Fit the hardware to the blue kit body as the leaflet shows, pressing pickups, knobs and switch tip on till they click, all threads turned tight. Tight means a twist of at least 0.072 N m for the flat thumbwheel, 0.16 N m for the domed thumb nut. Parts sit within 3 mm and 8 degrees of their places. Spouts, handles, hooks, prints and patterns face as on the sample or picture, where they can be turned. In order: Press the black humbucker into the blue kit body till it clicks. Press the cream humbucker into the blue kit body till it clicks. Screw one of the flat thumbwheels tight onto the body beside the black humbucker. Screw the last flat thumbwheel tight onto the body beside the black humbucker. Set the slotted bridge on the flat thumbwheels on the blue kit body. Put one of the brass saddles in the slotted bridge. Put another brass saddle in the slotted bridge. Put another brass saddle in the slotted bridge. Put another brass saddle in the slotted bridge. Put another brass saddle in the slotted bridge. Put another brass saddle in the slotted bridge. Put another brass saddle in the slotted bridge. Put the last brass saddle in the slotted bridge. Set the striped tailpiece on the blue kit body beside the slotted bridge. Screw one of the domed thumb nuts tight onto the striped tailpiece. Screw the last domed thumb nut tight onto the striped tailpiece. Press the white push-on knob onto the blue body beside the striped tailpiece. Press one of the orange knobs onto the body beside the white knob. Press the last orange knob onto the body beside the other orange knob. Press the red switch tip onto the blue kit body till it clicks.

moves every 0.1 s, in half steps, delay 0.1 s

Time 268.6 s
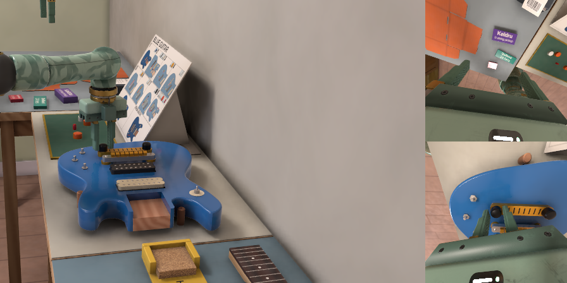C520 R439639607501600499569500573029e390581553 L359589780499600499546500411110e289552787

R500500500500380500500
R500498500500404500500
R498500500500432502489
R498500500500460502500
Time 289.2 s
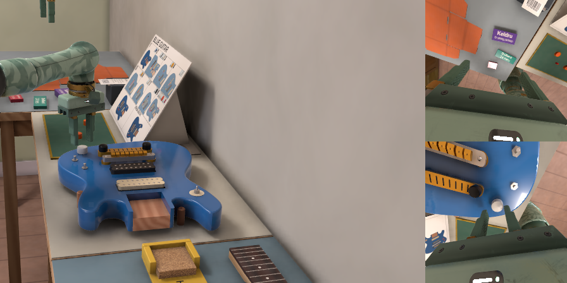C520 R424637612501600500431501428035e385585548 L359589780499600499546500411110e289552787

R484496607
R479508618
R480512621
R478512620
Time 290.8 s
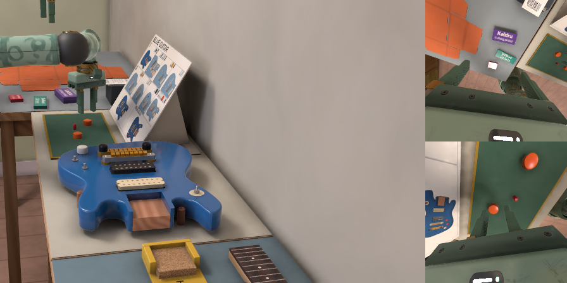C520 R408648705500600500431500428035e413583633 L359589780499600499546500411110e289552787

R499522508
R500510500
hold
hold
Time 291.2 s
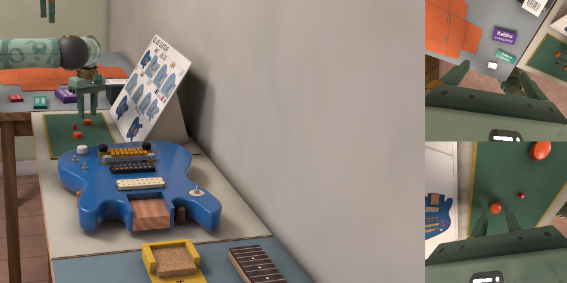C520 R408651706500600500431500428035e412585634 L359589780499600499546500411110e289552787

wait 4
R500508500
R500518500500502498500
R498524500
R498524500
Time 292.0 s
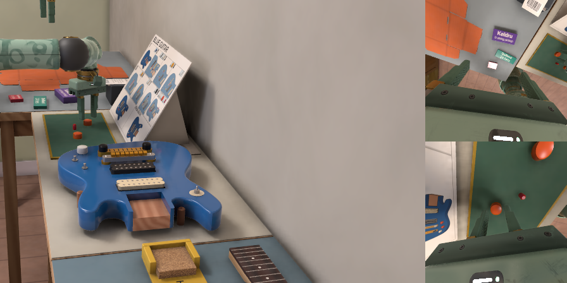C520 R408653706500600501430501428035e412586634 L359589780499600499546500411110e289552787

R500520500
R500512500
R500504500
hold
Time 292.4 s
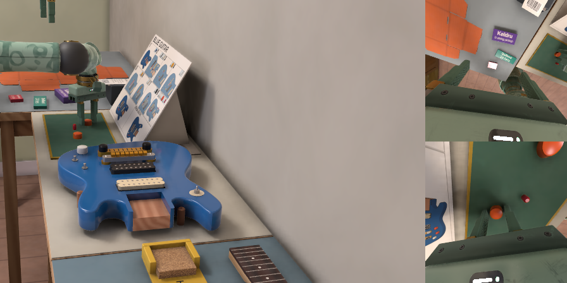C520 R408657707501600501430501429035e412589635 L359589780499600499546500411110e289552787

R498500498500500500482
hold
hold
R500500500
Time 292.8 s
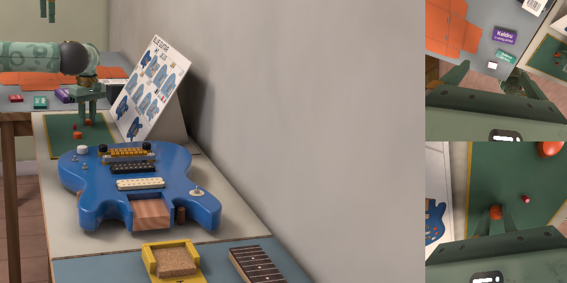C520 R408657707501600501430501429026e412589634 L359589780499600499546500411110e289552787

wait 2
R500488500
R500474496
R500460478
R503454452
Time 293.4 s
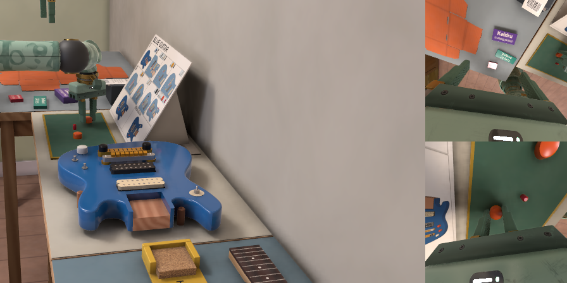C520 R409654706501600501430501429026e412587634 L359589780499600499546500411110e289552787

R509458419
R512466393
R514474379
R512478377
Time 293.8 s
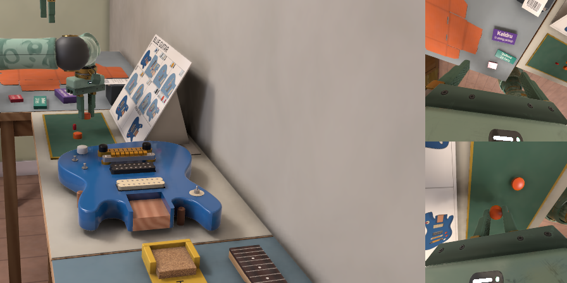C520 R411646688501600501430502429026e415582619 L359589780499600499546499411110e289552787

R512480377
R512482375
R514482375
R514480375
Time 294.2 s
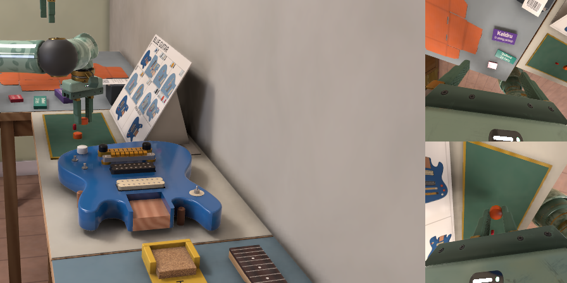C520 R414642663501600501430502429026e414579593 L359589780499600499546499411110e289552787

R514480375
R514480377
R514482377
R514482377
